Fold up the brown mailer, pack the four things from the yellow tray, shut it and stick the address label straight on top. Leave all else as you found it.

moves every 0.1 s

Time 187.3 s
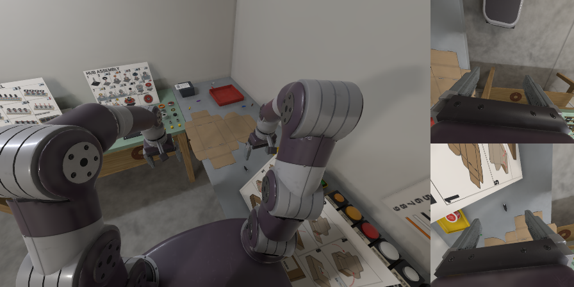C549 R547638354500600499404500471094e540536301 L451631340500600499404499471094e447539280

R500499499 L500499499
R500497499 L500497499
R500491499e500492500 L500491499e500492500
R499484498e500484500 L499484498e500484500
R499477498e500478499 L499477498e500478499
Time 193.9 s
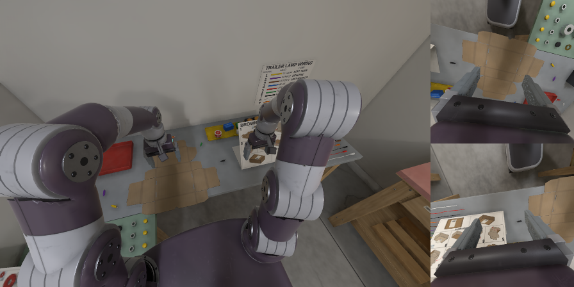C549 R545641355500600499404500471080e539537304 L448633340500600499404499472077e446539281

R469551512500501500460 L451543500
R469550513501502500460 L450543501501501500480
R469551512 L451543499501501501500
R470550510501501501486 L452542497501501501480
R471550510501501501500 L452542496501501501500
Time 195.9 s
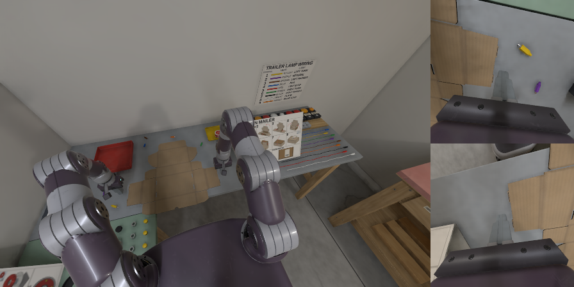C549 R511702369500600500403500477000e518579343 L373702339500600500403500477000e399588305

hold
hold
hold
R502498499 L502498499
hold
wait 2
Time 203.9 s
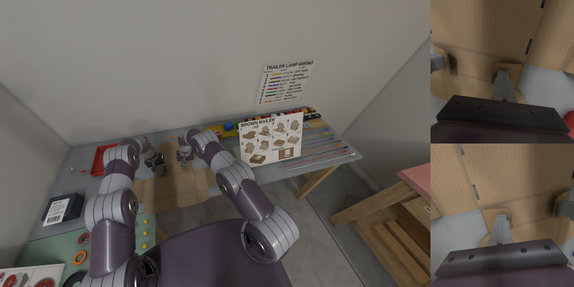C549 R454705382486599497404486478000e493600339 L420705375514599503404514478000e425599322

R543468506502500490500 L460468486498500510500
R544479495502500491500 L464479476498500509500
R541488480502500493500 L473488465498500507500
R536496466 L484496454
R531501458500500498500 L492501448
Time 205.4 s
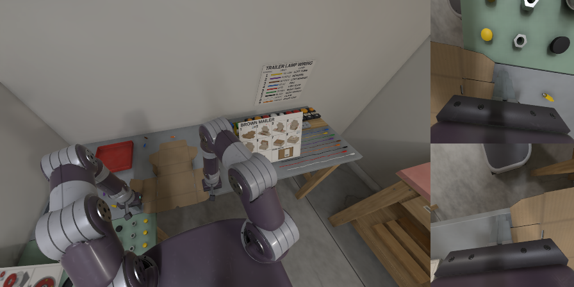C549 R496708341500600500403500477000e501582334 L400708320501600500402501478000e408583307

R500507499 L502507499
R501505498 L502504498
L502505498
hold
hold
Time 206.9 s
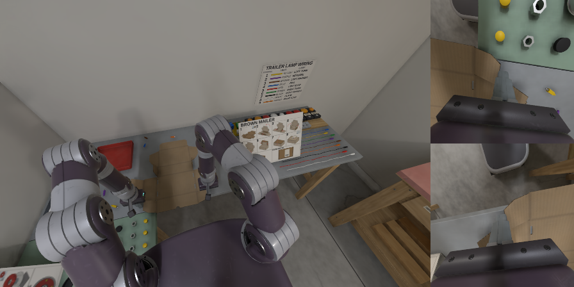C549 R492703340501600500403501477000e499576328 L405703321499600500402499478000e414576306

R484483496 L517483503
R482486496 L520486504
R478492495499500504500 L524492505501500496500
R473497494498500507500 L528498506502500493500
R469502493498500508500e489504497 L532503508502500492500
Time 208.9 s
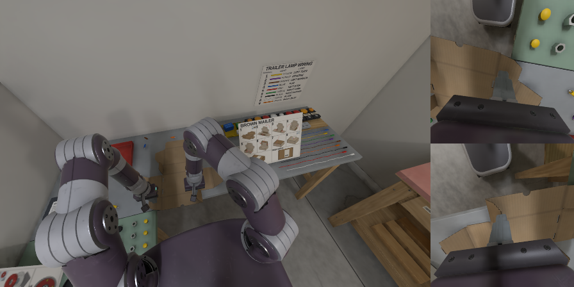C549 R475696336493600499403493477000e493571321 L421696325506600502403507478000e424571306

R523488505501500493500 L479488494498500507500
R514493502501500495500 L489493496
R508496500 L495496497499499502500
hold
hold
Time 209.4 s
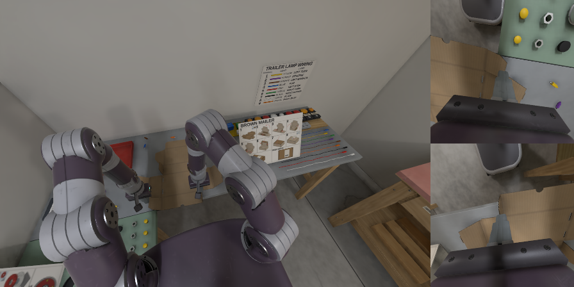C549 R482692337500600500403500477000e495567322 L415692323500600500403500477000e422567306

hold
hold
R500495495 L506495507500513500511
R500492491 L512491516500525500524
R500494488 L516493522500533501500
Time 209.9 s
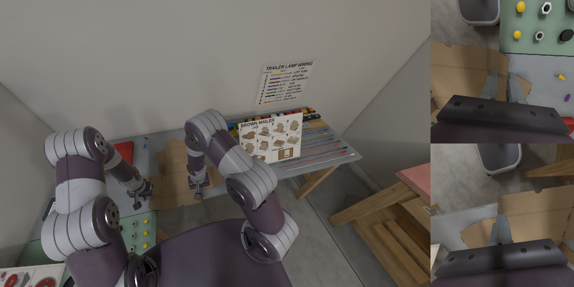C549 R482691336500600500403500477000e495566321 L418691326500600500400500495024e425566307

R499499488 L517498524500535501513
R499501488 L518500526500537500500
R498501488 L517501526500537499513
R498501487 L517501525500537500500
R498502487 L517500525501537500513
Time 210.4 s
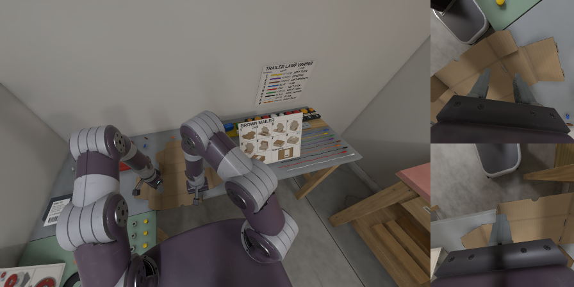C549 R481691330500600500403500477000e493565317 L426691340500600499418500557050e432569312

R499502487 L518500525501537500500
R499502487 L518500525501537500513
R499501488 L516501524500535500500
R499501489 L514500521500530500500
R499501492 L510500514501520500500
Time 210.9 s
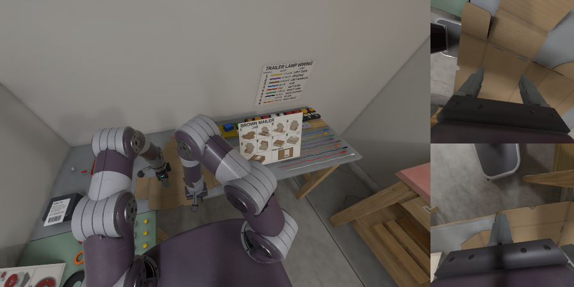C549 R479692324500600500403500477000e490566314 L434692353500600499468501595076e438574316

L506500507501511500500
R500499497 L502499502501505500500
L501499500
hold
hold
hold
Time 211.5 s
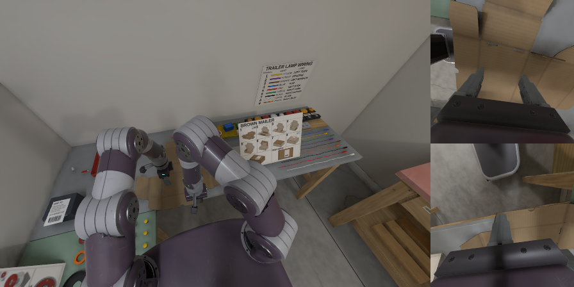C549 R479692323500600500403500477000e489566314 L435692355500600500478500598076e439575317

R494499511500486500513 L490499489500486500487
R486497523500472500525 L480499479500472500475
R482496529500465500500 L476499474500465500500
R482496529500465500513 L476500474500465500487
R482497529501465500500 L476500474500465500500
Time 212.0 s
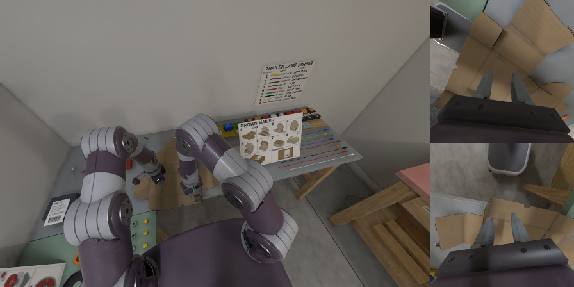C549 R473691334500600499422500437038e490568318 L426692346500600500438500578038e433572314

R482497529501464500513 L476499474500465500487
R483496528501465500500 L476499474500465500500
R483496528501465500512 L476499474499465500488
R483496528501465500500 L476499474499466500500
R483496529501465500513 L476499474500466500487
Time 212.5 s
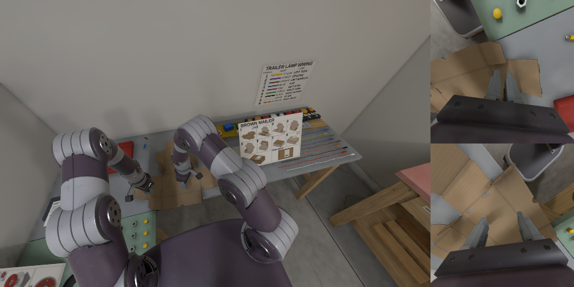C549 R463690349500600500475500403063e489573323 L413692332500600500403500526013e423569308

R484497527500468500500 L479500476500468500500
R486497523500471500500 L481499479499471500500
R491498516501480501500 L487499485499481500500
R496498508501489501500 L494499491500490500500
R499498503 L499499496500496501500
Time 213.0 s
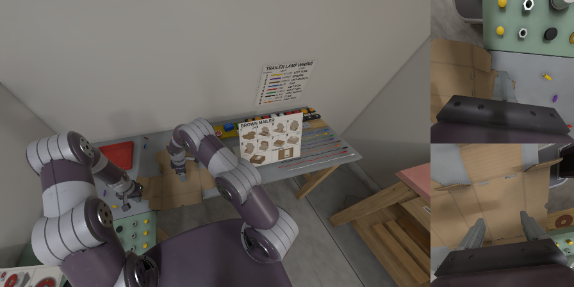C549 R457689359500600500518500402076e488578327 L405692324501600500401501484000e416568303

hold
R501500500500500500500
L500499499500500500500
hold
L501499499
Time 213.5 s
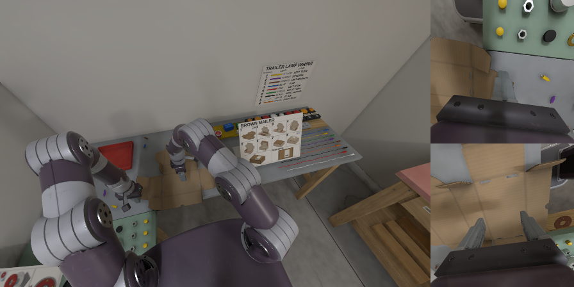C549 R457689360500600500519500402076e488578327 L405692323500600500402500483000e416568303

hold
hold
hold
L501499500
R503509500 L502506500
R506527502 L504517500
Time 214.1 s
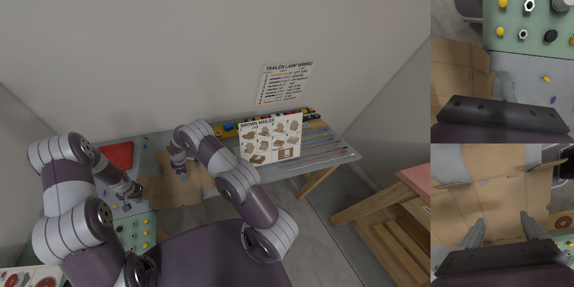C549 R457692360500600500519500402076e487579328 L405694324500600500401500483000e416568304

R508541503 L506526501
R509546504 L507529502
R508538503 L507524501
R505524501 L507513500
R502514499 L507506499
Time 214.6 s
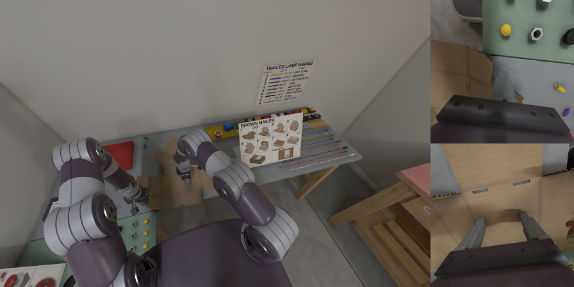C549 R460711361500600499519499402076e486594332 L408705324500600500401500483000e415579309

R501510499 L507504499
R501507500 L507503500
R501507500 L508501502
L509496502
L511488503
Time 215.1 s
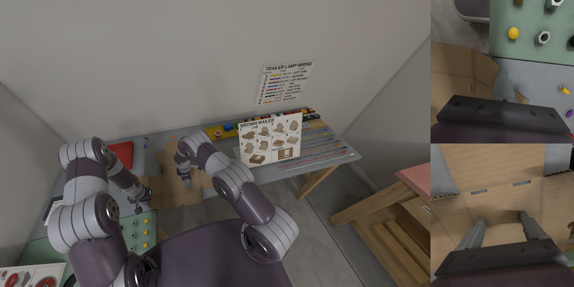C549 R460712363501600500519500402076e486596334 L411705325500600500402500482000e417580312

L516484503
L519484504
L523488504500500498500
L526492505500500495500
L530495506501501493500
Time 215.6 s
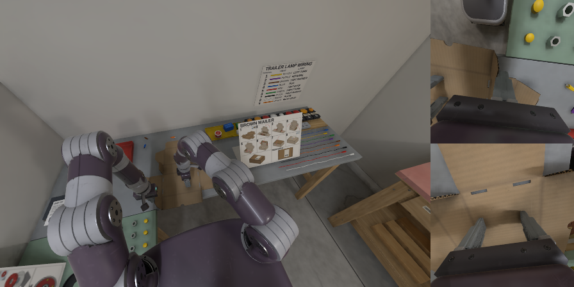C549 R460712362500600500519500402076e485596333 L421698327503600501402503482000e424573311

L534498508502501492500
L535504508502500492500
L534510507501500492500
L528515506501500493500
L522520505501500494500
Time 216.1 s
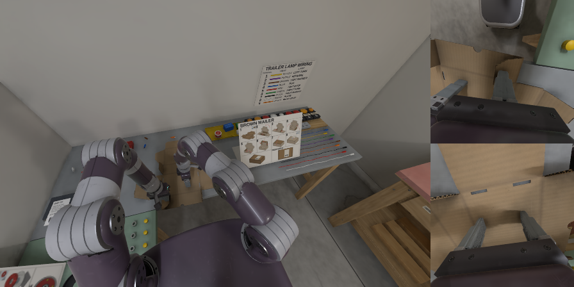C549 R460712362500600500519500402076e485596333 L437704330514599503403515483000e432578311

L514520504501500496500
L508516502
L503509501
hold
L496493499500500501500
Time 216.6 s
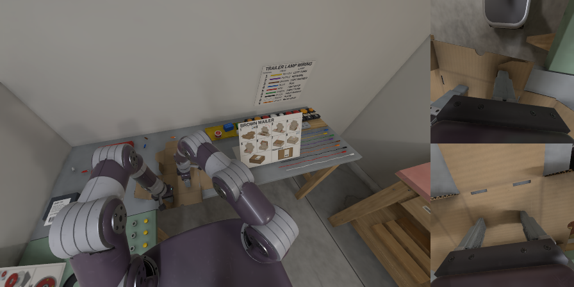C549 R460712362500600500519500402076e485596334 L440709330517599503403517483000e434585311

L489477498499500504500
L482470497499500506500
L480476496499500505500
L481485496499500504500
L481488496499500505500
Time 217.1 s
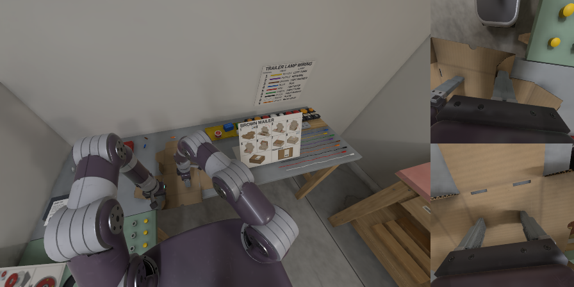C549 R460712362500600500519500402076e485596334 L431698329509600502402509483000e431574310

L483489494499500505500
L487489490498500505500
L491490488498500505500
L492490487499500505500
L497493483499500504500
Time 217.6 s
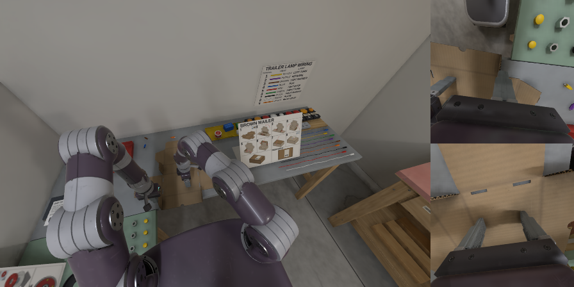C549 R460712362500600500519500402076e485596333 L425692324501600501401501483000e429567309

L507497476
L513500475
L510501483
L505501492
Le499499508
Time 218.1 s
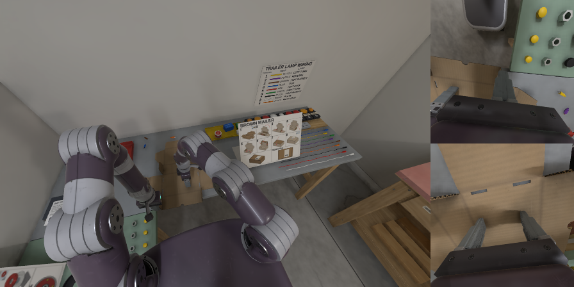C549 R460712362500600500519500402076e485596334 L429692315500600500401500483000e431565308

Le497498508
L500499500
Le498499508
Le498499509
Le498500509
Le498500509
Le498500509
Le498500509
Le498500509
L500501501
Le498501509
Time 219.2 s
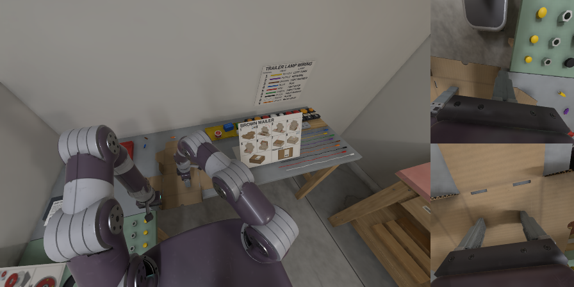C549 R460712362500600500519500402076e485596333 L429692315500600500401500483000e431565308

L500500501
hold
hold
L501520499500499500500
L502538498500498500500
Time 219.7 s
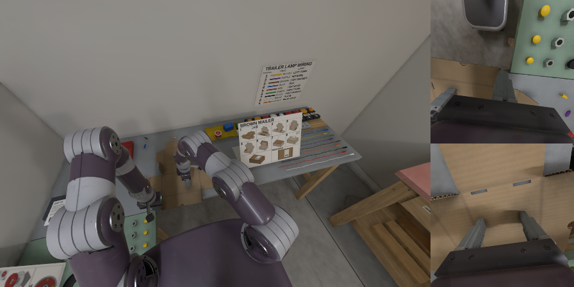C549 R460712363500600500519500402076e485596334 L429695315500600500402500483000e430568310

L502539498
L501524500
L500504503
L499486507
L499478511
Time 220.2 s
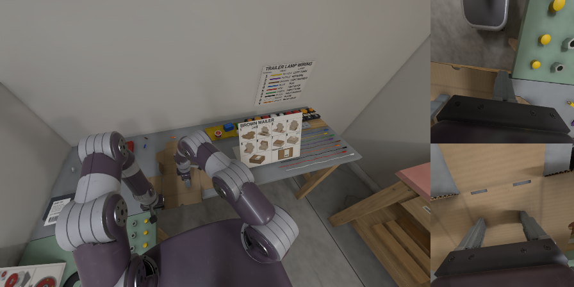C549 R460712362500600500519500402076e485596334 L429702316500600500402500481000e430576314

L499478516
L499481521
L499484524
L499488526
L498491528
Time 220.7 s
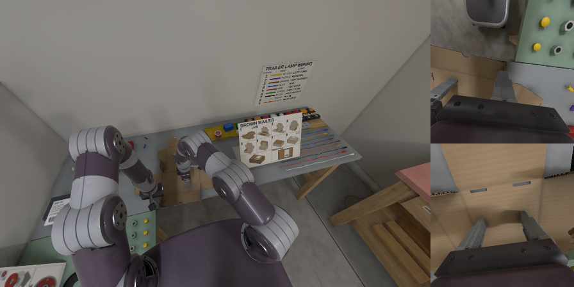C549 R460712363500600500518500402076e485596334 L429694325500600499402500481000e432568311

L498496529
L497500530
L497504528
L496507527
L496510524
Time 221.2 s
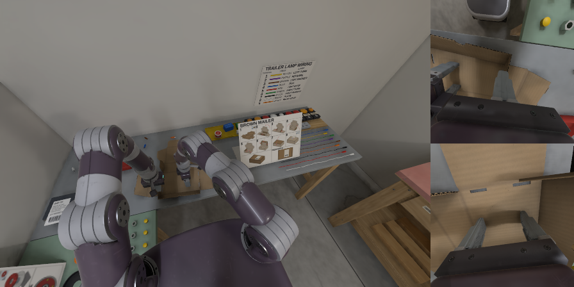C549 R459712363500600500518500402076e485596334 L427692340499600501402499481000e432569313

L496511522
L497512516
L498513511
L499514508
R501503498 L499514506
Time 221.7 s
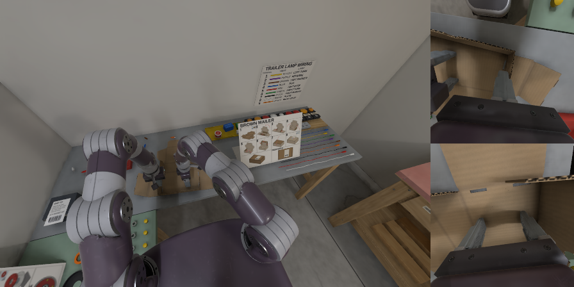C549 R459712363500600500518500402076e485596333 L425696347500600499402500481000e432575316

R500485496
R497463494 L500501501
R495447494
R499447497500500500490
R508463515500500500500
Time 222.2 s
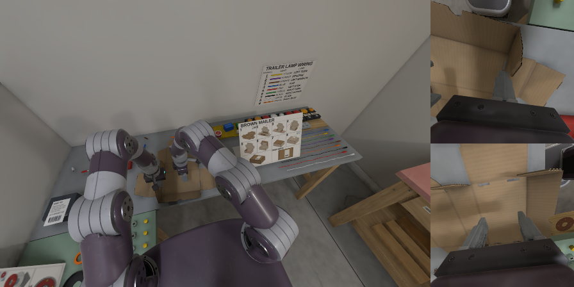C549 R459692361500600500519501402066e488581329 L426697347500600500402500481000e432577317

R518482535500500500491
R524495546
R525500548500500500490
R524501544
R522500538
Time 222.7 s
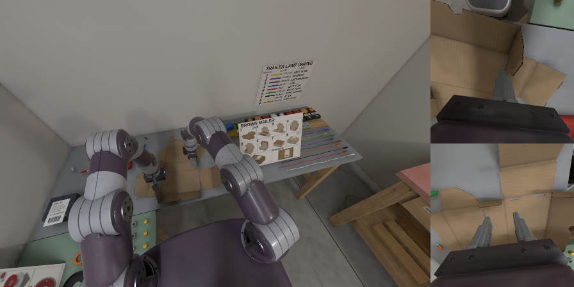C549 R470690383500600499519500402047e497585337 L425698347500600500402500481000e432577316

R516500525
R509499514
R504500506
hold
hold
hold
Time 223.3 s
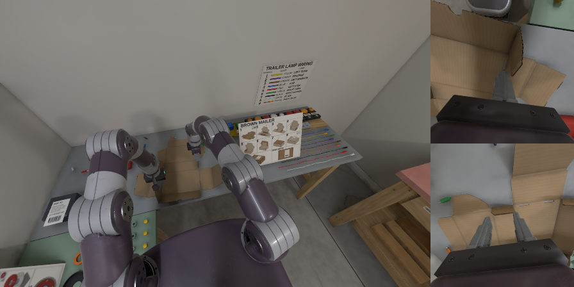C549 R473691389500600500519500402047e500589341 L426698347500600500402500481000e432577316

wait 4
L500499498
hold
hold
hold
R490498482500501500509 L503499492500501500500
